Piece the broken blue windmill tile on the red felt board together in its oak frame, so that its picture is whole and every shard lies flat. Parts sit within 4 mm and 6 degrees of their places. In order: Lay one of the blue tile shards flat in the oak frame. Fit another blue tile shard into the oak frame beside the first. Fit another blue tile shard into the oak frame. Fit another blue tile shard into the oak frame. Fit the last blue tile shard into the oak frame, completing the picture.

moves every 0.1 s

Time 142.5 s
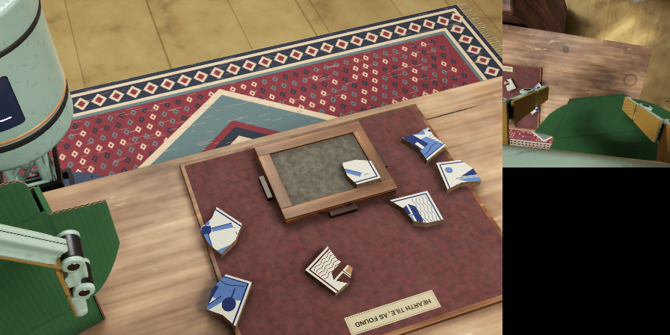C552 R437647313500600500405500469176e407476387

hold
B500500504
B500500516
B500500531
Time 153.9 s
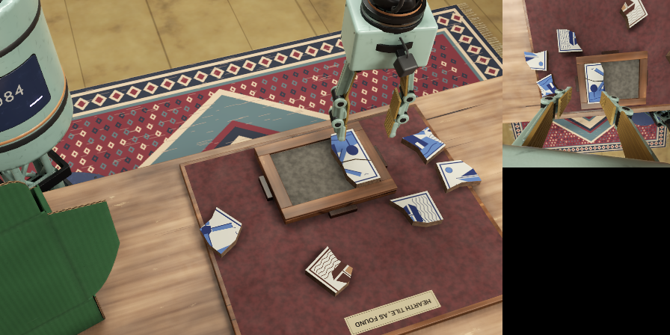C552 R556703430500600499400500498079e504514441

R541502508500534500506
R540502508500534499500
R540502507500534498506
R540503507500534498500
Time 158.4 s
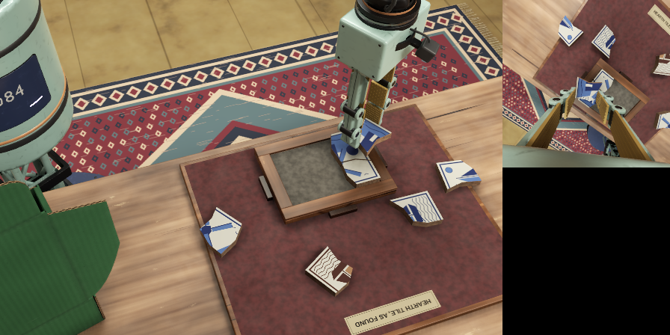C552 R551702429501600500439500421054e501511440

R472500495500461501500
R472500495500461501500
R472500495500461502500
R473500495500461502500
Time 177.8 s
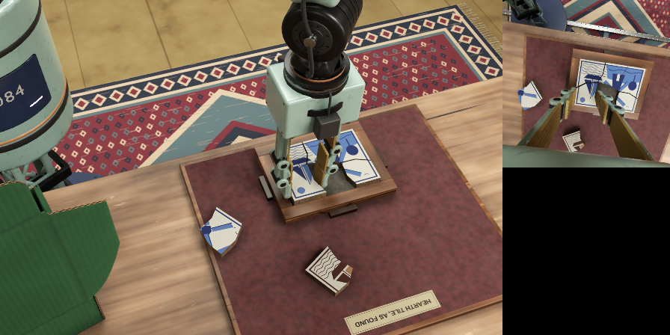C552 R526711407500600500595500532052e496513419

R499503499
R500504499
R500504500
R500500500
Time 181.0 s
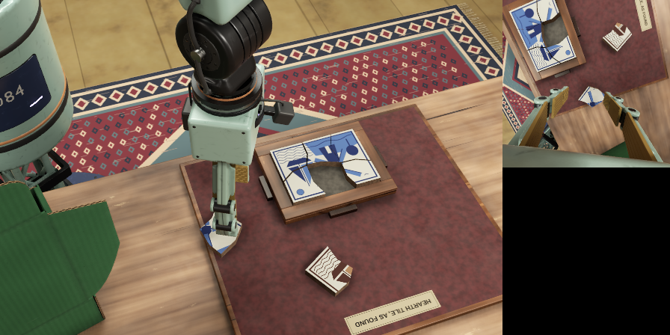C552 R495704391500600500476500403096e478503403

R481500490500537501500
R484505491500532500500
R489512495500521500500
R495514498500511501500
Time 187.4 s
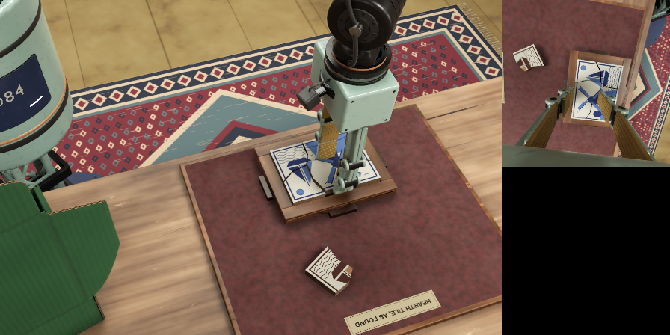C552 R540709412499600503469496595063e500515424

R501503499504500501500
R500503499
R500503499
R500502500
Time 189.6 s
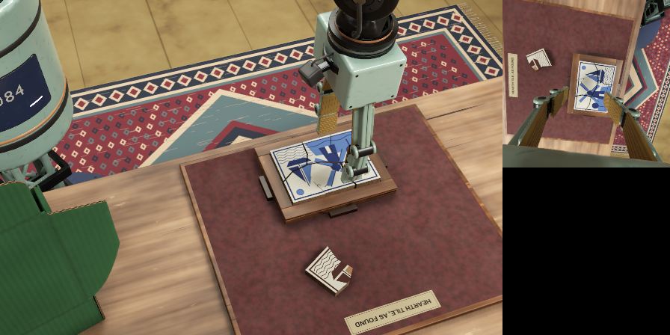C552 R540694412500600503469497595094e491504427

R501467500497500500500
R501476500
R500488501
hold
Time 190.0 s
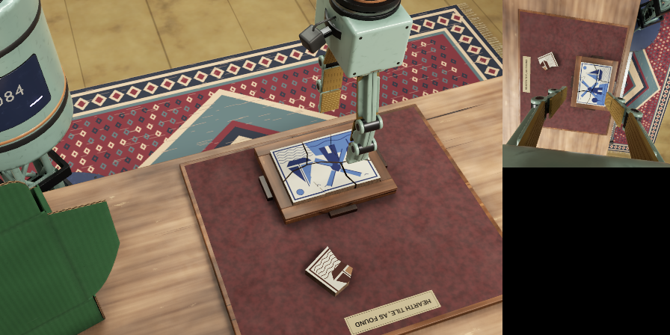C552 R540683412500600500469500595100e484496431

hold
hold
hold
hold
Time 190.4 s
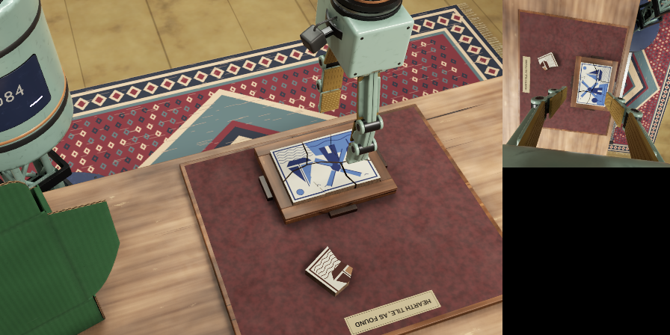C552 R540683412500600500469500595100e484496431

hold
hold
hold
hold
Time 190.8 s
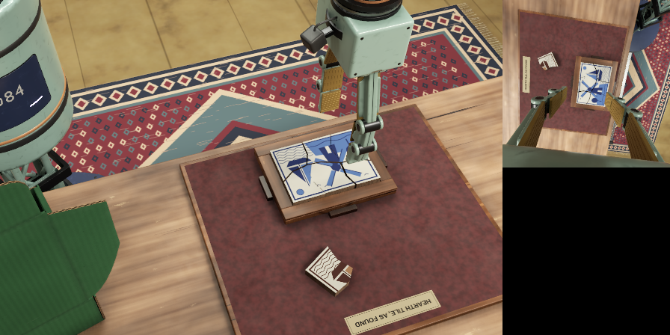C552 R540683412500600500469500595100e484496431

hold
hold
hold
hold
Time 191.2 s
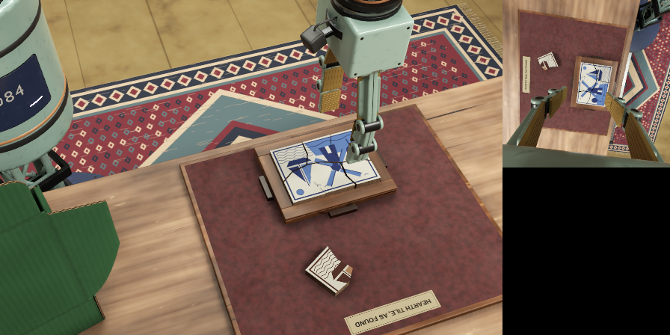C552 R540683412500600500469500595100e484496431

done
